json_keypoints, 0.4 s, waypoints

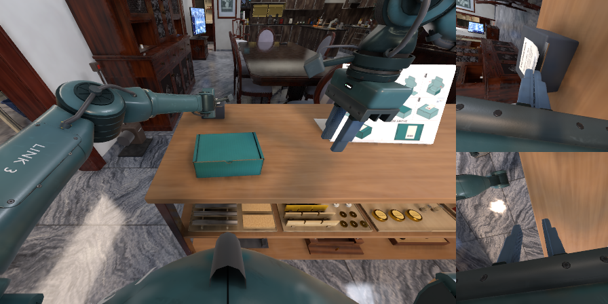R 364 -218 1034, -1 0 -100, 100 -1 -1, 32. L 787 76 920, 91 -1 -42, -42 0 -91, 0. Base. Head 0 42. Camera 113 0 1225, 74 0 -67, 0 -100 0
{"right": {"points": [365.2, -217.8, 1153.7, 338.3, -217.7, 1034.0, 390.0, -218.1, 1033.5]}, "left": {"points": [677.9, 76.2, 970.0, 782.9, 75.6, 911.0, 791.2, 75.7, 929.2]}, "base": [0.0, 0.0, 0.000], "head": [-0.001, 0.733]}

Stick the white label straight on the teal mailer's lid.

{"right": {"points": [364.8, -217.9, 1154.2, 338.0, -217.8, 1034.4, 389.7, -218.1, 1034.0]}, "left": {"points": [645.6, 66.3, 1040.7, 750.4, 65.7, 981.4, 758.8, 65.8, 999.5]}, "base": [0.1, -0.2, 0.000]}
